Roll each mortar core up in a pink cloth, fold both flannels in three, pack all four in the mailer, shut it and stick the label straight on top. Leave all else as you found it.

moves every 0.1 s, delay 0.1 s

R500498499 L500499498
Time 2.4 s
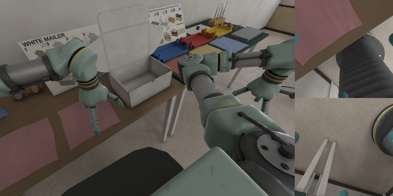C546 R602605334500600500414500450142t500418647i571541647m429541647e538567349 L451602327500600500586500550142t500582647i571459647m429459647e397542282 E469547

E509499
E532498
E564495
R499499498 E597493
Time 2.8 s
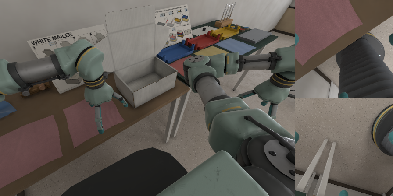C546 R606605330500600500412500453142t500418647i571541647m429541647e542567347 L455602328500600500588500547142t500582647i571459647m429459647e399542286 E473546

E624491
E640490
E642489
E631490
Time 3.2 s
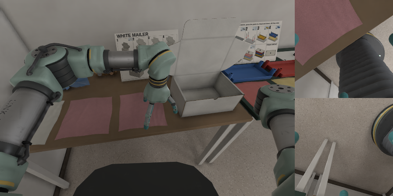C545 R643609270500600500400500497142t500418647i571541647m429541647e594571314 L507606335500600500600500503142t500582647i571459647m429459647e438546322 E503544

E607492
E573495
R499498499
L499498500
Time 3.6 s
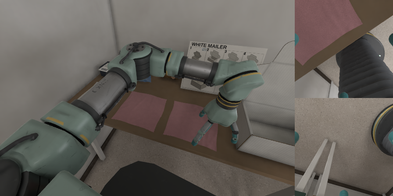C543 R648609198500600500410500544142t500418647i571541647m429541647e625571260 L559606319500600500590500456142t500582647i571459647m429459647e491546340 E528542

hold
hold
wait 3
Le502510500
Le501520501
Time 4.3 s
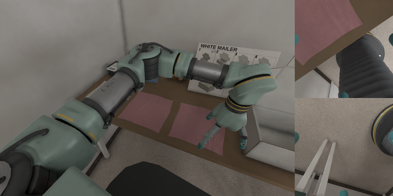C542 R644607187500600500414500550142t500418647i571541647m429541647e626569250 L564604315500600500587500450142t500582647i571459647m429459647e498544339 E530542

Le504531500
Re499501501 Le504536499
Le507537496
Le506535495
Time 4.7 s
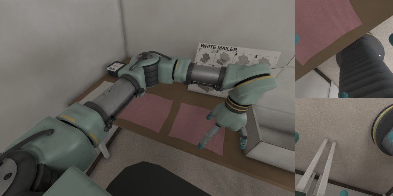C542 R644607187500600500414500550142t500418647i571541647m429541647e626569251 L564604315500600500586500450142t500582647i571459647m429459647e498553340 E530542

Le508531493
Le508529492
Le507526492
Le506524492
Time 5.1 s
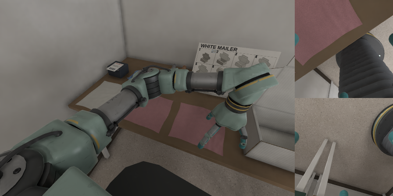C542 R644607187500600500414500550142t500418647i571541647m429541647e626569251 L564604315500600500586500450142t500582647i571459647m429459647e500564338 E530542

hold
hold
hold
hold
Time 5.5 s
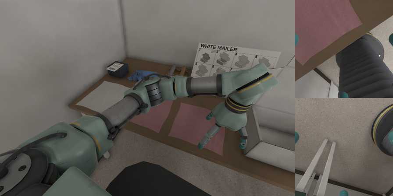C542 R644607187500600500414500550142t500418647i571541647m429541647e626569251 L564604314500600500587500450142t500582647i571459647m429459647e502570336 E530542

L489498503501498499500t500497500i497502500m503502500
L479496507501496499500t500488500i490506500m510506500
L464493513501494498500t500488500i490506500m510506500e466495519
L453491517501492497500t500490500i491505500m509505500e454488524
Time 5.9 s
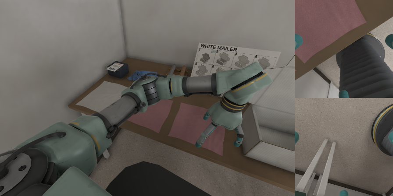C542 R644607187500600500414500550142t500418647i571541647m429541647e626569251 L559603316501600501588500452132t500574647i564463647m436463647e499570338 E530542

L446490520502491497500t500494500i490505500m509505500e444483526
L444490520502490497500t500495500i490505500m510505500e441482523
L444489520502490497500t500495500i491506500m510505500e439480519
L445490519501490497500t500494500i491506500m510506500e437479515
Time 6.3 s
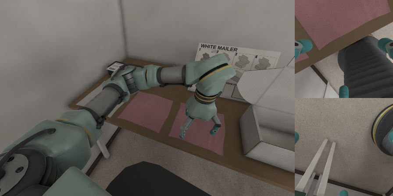C542 R644607187500600500413500550142t500418647i571541647m429541647e626569250 L542600323505600504593497462108t500565647i552470647m448469647e481565346 E530542

L445490519501490497500t500493500i490506500m510506500
L444490519501490497500t500492500i491505500m508505500
L444490520502490498500t500491500i496502500m504502500
L444490520502490498500t500491500i497501500m503502500
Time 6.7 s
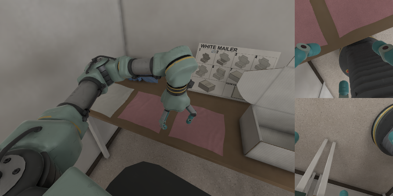C542 R645607187500600500414500550142t500418647i571541647m429541647e626569250 L523597330508599506596494474085t500556647i542476647m458476647e458560351 E530542

L445490520502490498500t500492500
L445490520502490497500t500497500i491505499m509505499e439499489
L445490520502490497500t500498500i500501500m500501500e439499485
L445490520502490497500m498499500e438498481
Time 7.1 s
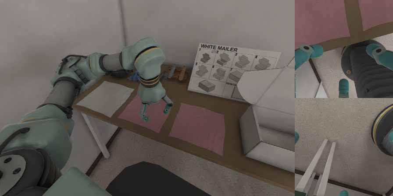C542 R645607187500600500414500550142t500418647i571541647m429541647e627569250 L504594338511599510599491486072t500548647i537479647m464479647e436559349 E530542

L445490520502490497500e439496477
L445490519502490497500t500499500e440497473
L445490519502490497500e444496470
L445490519502490497500
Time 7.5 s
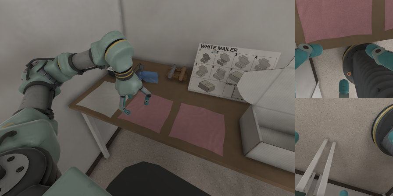C542 R645607187500600500414500550142t500418647i571541647m429541647e627569250 L485591345513598514599487498076t500547647i540478647m460477647e414558341 E530542

L445490519502490498500
L447489519502490498500
L455491516502492498500
L465494512501494498500
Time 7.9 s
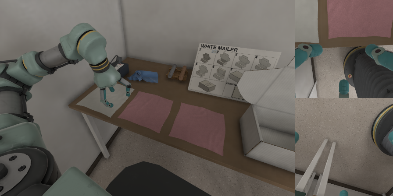C542 R645607187500600500414500550142t500418647i571541647m429541647e627569250 L466588352515597517598484509076t500546647i540478647m460477647e395555328 E530542

L479496507501496499500
hold
hold
hold
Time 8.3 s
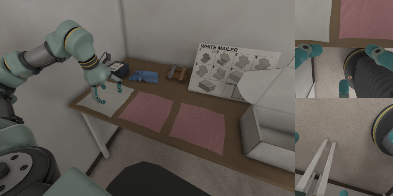C542 R645607187500600500414500550142t500418647i571541647m429541647e627569251 L459587355515597519597482514076t500546647i540478647m460477647e388553321 E530542

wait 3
L500498498
hold
L500498498
hold
hold
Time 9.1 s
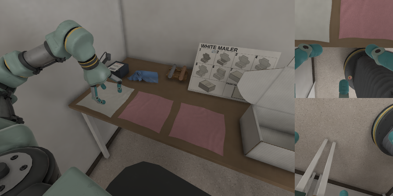C542 R645607187500600500414500550142t500418647i571541647m429541647e627569251 L459586355515597519597482514076t500546647i540478647m460477647e388553321 E530542

B501501497
B505503487
B510507472
B516510458
B521513446
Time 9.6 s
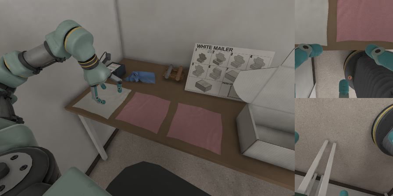C542 R645608186500600500414500551142t500418647i571541647m429541647e627570251 L461587356515597519598482512076t500546647i540478647m460477647e390554325 E530542

B524515437
B526516430
B528517427
B528517427
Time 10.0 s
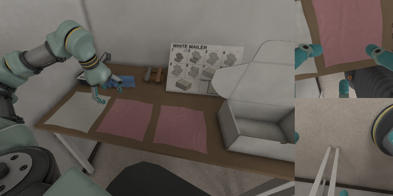C542 R644608188500600500415500552142t500418647i571541647m429541647e628571251 L463588360516597519598482511076t500546647i540478647m460477647e391555328 E530542

B526516431
B524514438
B520512448
B515509460
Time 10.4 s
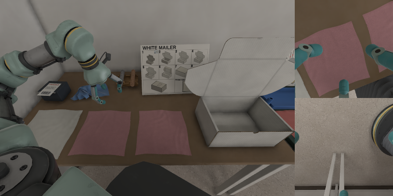C543 R643603185500600500415500553142t500418647i571541647m429541647e627565248 L462583357516597518598482511076t500546647i540478647m460477647e391550326 E530542

B510506474
B504503488
hold
hold
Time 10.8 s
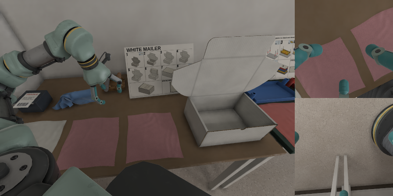C542 R643609194500600500413500550142t500418647i571541647m429541647e625571256 L456588360515597519597482514076t500546647i540478647m460477647e385555325 E530542

hold
hold
hold
hold
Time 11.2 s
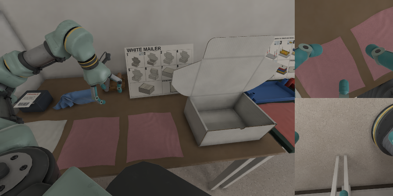C542 R643609195500600500413500549142t500418647i571541647m429541647e625571258 L456588361515597519597482515076t500546647i540478647m460477647e385555327 E530542

hold
hold
L498501507
L496504518501500499500
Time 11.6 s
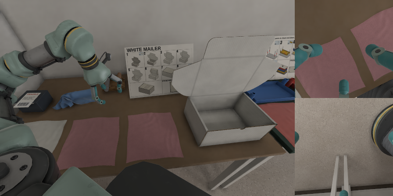C542 R643609194500600500413500549142t500418647i571541647m429541647e625571257 L456588360515597519597482515076t500546647i540478647m460477647e385555326 E530542

R500499500 L493508531502500498500
L491511540503499497500
L489512546503499496500
L489513548503499496500
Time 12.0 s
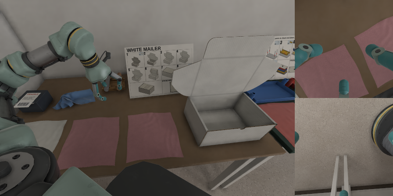C542 R643609194500600500413500549142t500418647i571541647m429541647e625571257 L454591370517596521597480514076t500546647i540478647m460477647e385556326 E530542

L489513548504499497500
L490513548504499497500
L490512548504499497500
L490512548504499496500
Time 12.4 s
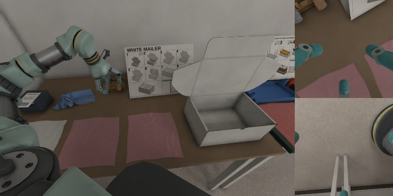C542 R643609194500600500413500549142t500418647i571541647m429541647e625571257 L451596387521595524596475515076t500546647i540478647m460477647e387559328 E530542

L490512548504500497500
L490512548504500497500
L490513548504499497500
L490513548504499497500
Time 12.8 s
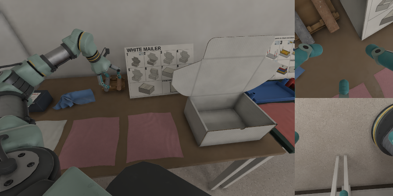C542 R643609194500600500413500549142t500418647i571541647m429541647e625571257 L447601405524593528595471514076t500546647i540478647m460477647e392562333 E530542

L490512548504499497500
L490511547504499497500
L492509540503499497500
L494507530503499498500
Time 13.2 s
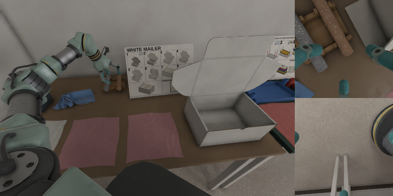C542 R643609194500600500413500549142t500418647i571541647m429541647e625571257 L443606422528591531593467514076t500546647i540478647m460477647e401565339 E530542

L497503517
hold
hold
hold
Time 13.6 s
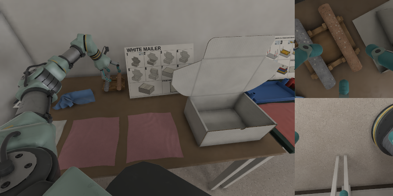C542 R643609194500600500413500549142t500418647i571541647m429541647e625571257 L442608430529590533592465514076t500546647i540478647m460477647e407566343 E530542

hold
hold
hold
L500498499
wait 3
L501499500500500501500t500495500i495502500m507504500
L502500502500500502500m509505500
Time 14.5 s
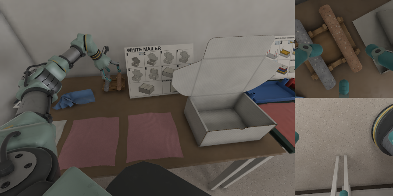C542 R643609194500600500413500549142t500418647i571541647m429541647e625571257 L442608431529590534593465514076t500546647i540478647m460477647e407566343 E530542

L503502504499500505500t500495500i495502500m504503500
L503503506499500507500t500494500i495503500m504502500
L503505507498500508500t500498500i499501500m501501500
L503505507498500508500t500494498i493504498m508505498
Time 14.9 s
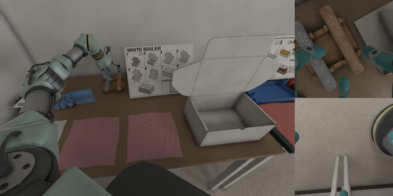C542 R643609194500600500413500549142t500418647i571541647m429541647e625571257 L442609432525591533594469514063t500540647i535480647m467481647e411565345 E530542

L503506507498500508500t500498500i497501500m501501500
L503506507499500508500t500495499i494503499m505502499
L504508508499500508500t500500501i501500501m498498501
L504510508499500508500t500501500
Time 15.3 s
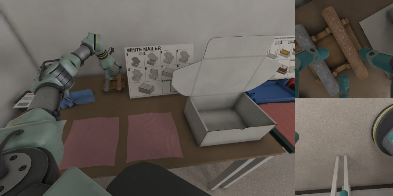C542 R643609194500600500413500549142t500418647i571541647m429541647e625571257 L443612435516594531597479515053t500535646i530482646m471483646e418564349 E530542

L504512507499500506500i502499500
L504514506499500505500
L503515504
L502515503
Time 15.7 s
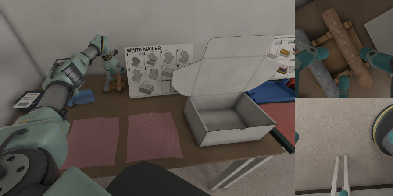C542 R643609194500600500413500549142t500418647i571541647m429541647e625571257 L444616438509595529598487515056t500536646i531482646m469482647e426563352 E530542

L501514502
L501514501
L501514500
L501514500
